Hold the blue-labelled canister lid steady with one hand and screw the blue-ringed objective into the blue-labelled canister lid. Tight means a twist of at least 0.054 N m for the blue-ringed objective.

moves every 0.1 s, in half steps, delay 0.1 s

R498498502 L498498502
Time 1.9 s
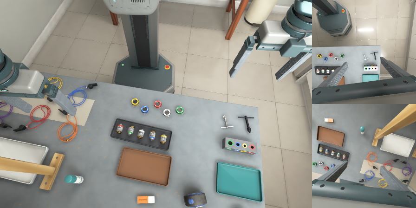C564 R422618303500600500400500506128e368563368 L577611330500600500600500494128e606534410

hold
L503498504498498500500
L507498505498494500500
L516500507496488503500
L522502510495484505500e513506516
L531506512495478507500e519508525
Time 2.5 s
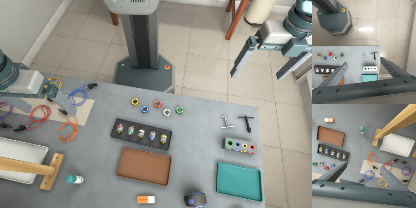C564 R422618303500600500400500506128e369563368 L578611331500600499600500497128e607534412

L536508516493474507500e522510530
L542512516492470510500e529516535
L544516518492466512500e533520543
L547522519491460514500e538528548
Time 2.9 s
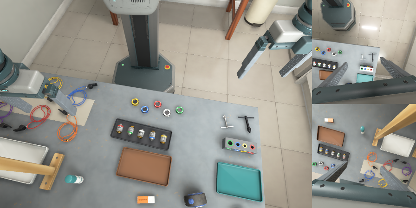C564 R422618303500600500400500506128e369563368 L584613332496600495599505511128e611536418

L547528521491456516500e540534551
L545534524492454520500e541540555
L541540523492452522500e543548555
L535548522493450526500e543556555
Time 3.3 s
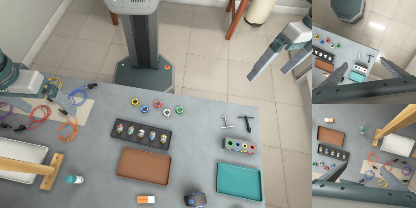C564 R422618303500600500400500506128e369563368 L592617336488599488593515534128e619542427

L527556521494450530500e543564553
L516562519494450534500e542572551
L505566515497448535500
L490572510497450539500
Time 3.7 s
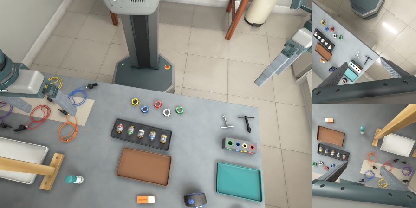C564 R422618303500600500400500506128e369563368 L597627339477595478575532558128e626552437

L474574505500450541500e535596532
L457576498502452544500e531602523
L440574493505456546500e525604512
L422572489505460548500e521612502
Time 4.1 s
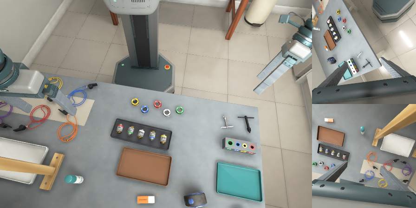C564 R423618303500600500400500506128e369563368 L595639339463587469546547576128e632567444

L405566484508462549500e515612491
L392558478510466549500e510614480
L377552477512470551500
L368542473513474548500
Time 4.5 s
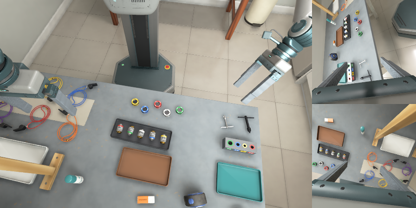C564 R422618303500600500400500506128e369563368 L581651337447576462513552585128e635584444

L359532474515478548500e493602452
L353522476515482546500e485592442
L343510477517486548500e482578436
L333504481519488547500e475574425
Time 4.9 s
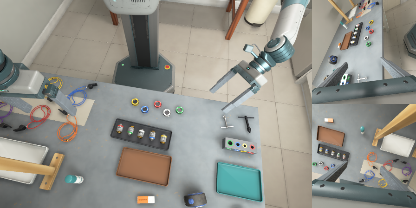C564 R423618303500600500400500506128e369563368 L560658332434563459488545589128e634601438

L344496485518492541500e474566430
L352488492519494537500e469558426
L359484499519498533500e467548427
L366480504518500529500e468536429
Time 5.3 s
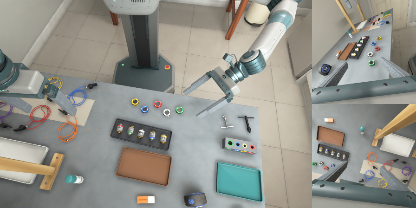C564 R422618303500600500400500506128e369563368 L533658329422549461473529592128e630612426

L375478506517502525500e468528431
L386478510517502523500e467524433
L396478512516502519500e470516439
L409480514514502518500e471512445
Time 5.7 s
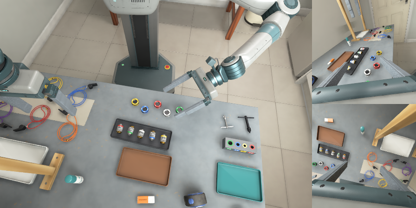C564 R422618303500600500400500506128e369563368 L511655329415540467470515594128e625617415

L419480516513504514500
L432482515511504512500
L445484513508502509500
L456488513507502507500e482504471
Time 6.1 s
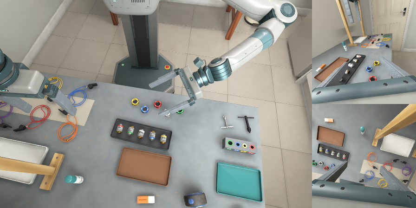C564 R422618303500600500400500506128e369563368 L498652331411535471471504595128e621619407

L469490510e488498478
L481492506e491498483
L491496504e494502491
Le497502494
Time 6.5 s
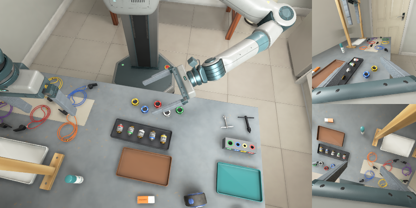C564 R422618303500600500400500506128e369563368 L492651332410533473471500596128e619618403

hold
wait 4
L496496503
hold
L497496505
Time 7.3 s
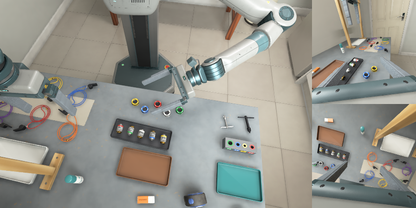C564 R422618303500600500400500506128e369563368 L491651332410533473471500596128e619618403

hold
hold
hold
R518510501500500500493 L498502500500500500494
R543522500500502500481 L498506500500500500487
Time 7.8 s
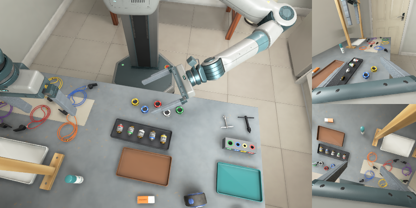C564 R422618303500600500400500506128e369563368 L491651333410533473471500596128e619618403

R573538496 L498510502
R595548494500504500488 L498512502500500500490
R609554493500504498500 L498514502
R617558492498504498487 L498518502500500500487
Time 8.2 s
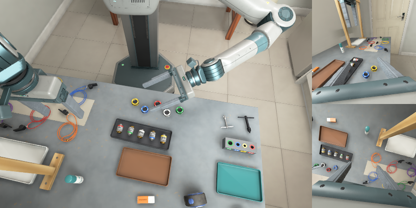C564 R432624302500600501400499507097e376565365 L491652333409533473471500596105e619619403

R617560492498504498500 L498520502
R619560491498504500487 L496524503500500500486
R619560491500506500500 L496526503
R619560491500506498488 L498526502500500500488
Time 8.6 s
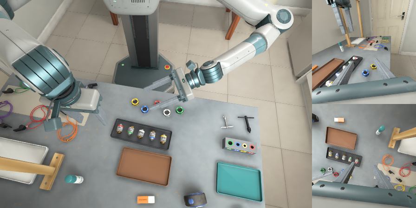C564 R452634301500600500400500510071e391571360 L491656333409533473471500596078e618621403

R619560491498504498500 L498526502
R617560492498504498487 L498524502500500500490
R617560492498504500500 L496522503
R615564494498504500490 L498520502500500500494
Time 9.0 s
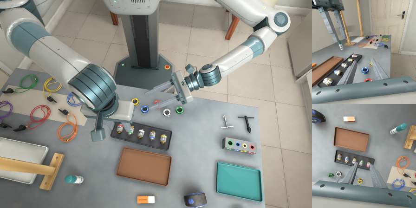C564 R472644299500600501401500513046e410577357 L491661333409533473472500596056e617624404

R609570493498504500500 L498516500
R597576494498504498500 L498514500500500500495
R564574496 L498512500
R533566500 L496510503
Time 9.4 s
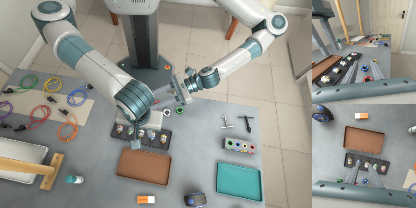C564 R491656297500600501401499515036e432586358 L491664333409532473472500596045e617627404

R509544502
hold
hold
hold
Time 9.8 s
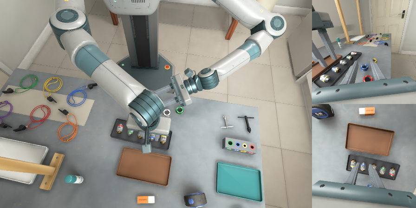C564 R495665297500600500401500516036e437592359 L491666333409532473472500596045e616628404

R498498502
hold
hold
hold
hold
